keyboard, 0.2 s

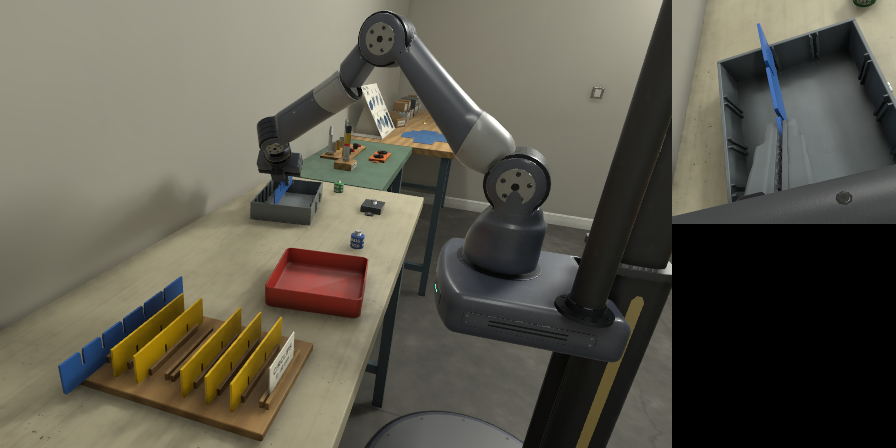R -118 346 1180, 7 69 72, 100 0 -10, 2. Base. Camera 421, 3 37 93, 100 -8 0

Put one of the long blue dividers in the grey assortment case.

> f5 x2
